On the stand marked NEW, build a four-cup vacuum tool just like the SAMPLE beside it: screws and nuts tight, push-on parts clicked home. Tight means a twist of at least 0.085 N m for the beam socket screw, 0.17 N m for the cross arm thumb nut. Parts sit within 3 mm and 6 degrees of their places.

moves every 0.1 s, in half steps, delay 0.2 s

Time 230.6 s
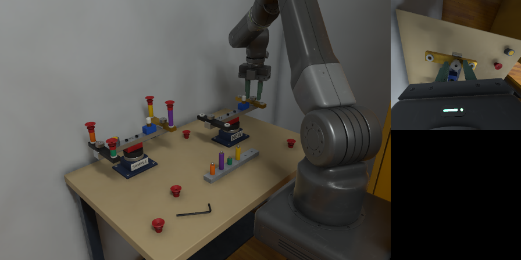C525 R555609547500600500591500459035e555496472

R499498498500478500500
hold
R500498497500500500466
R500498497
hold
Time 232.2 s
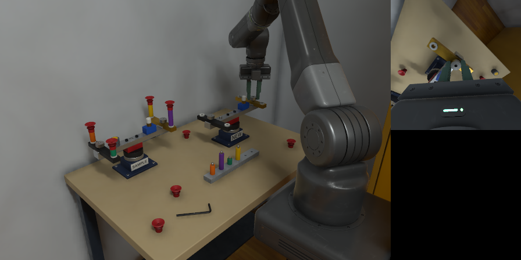C525 R555609547500600500600500497024e555496472

R499498496498610501500
R499498496498610501500
R499498496500610500500
R499498496501610502500
R499498496501610502500
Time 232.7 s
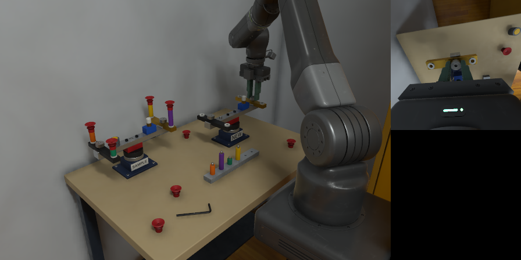C525 R555609547500600500556500417024e555496472

R499498496501612502500
R499498496500612500500
R499498496500610500500
R499498496501610502500
R499498496501610502500
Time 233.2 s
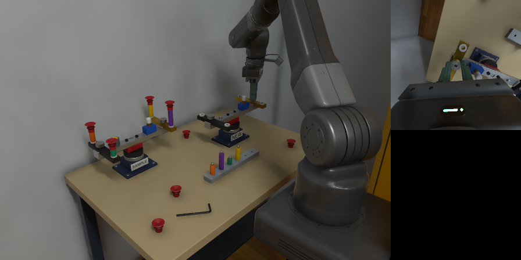C525 R555609547500600500457500410024e555496472

R499498496500610500500
R499498496500610500500
R499498496500610500500
R499498496500610500500
R499498496501610502500
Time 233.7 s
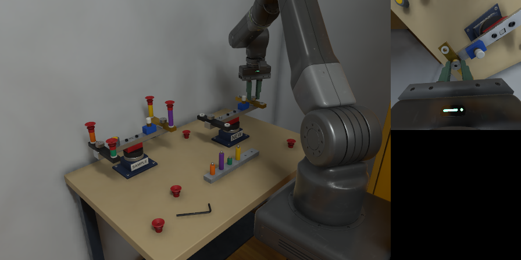C525 R555609547500600500401500490024e555496472

R499498496501610502500
R499498496500610500500
R499498496500610500500
R499498496501610502500
R499498496501610502500
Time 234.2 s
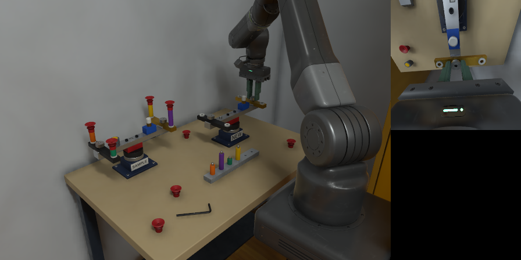C525 R555609547501600500440500580024e555496472

R499498496501610502500
R499498496501612502500
R499498496501612502500
R499498496500610500500
R499498496500602500510
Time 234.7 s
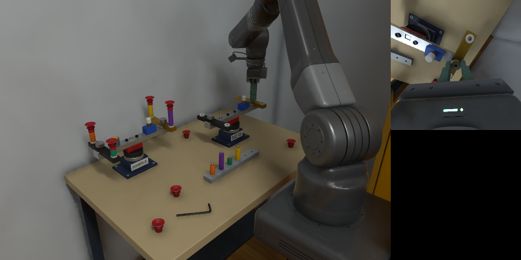C525 R555609547500600500537500593024e555496472

R499498496500564500500
R499498496500524500500
hold
hold
hold
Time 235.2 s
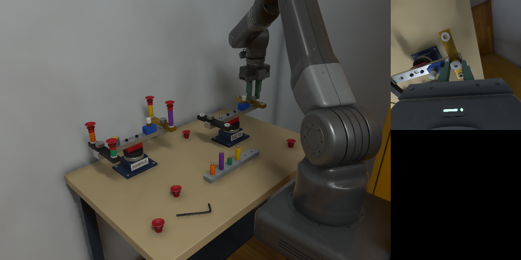C525 R555609547500600500588500547034e555496472

R502498499500492500500
R500498497500454500500
R500498497500414500500
R499498498500394500500
R499498498500390500500
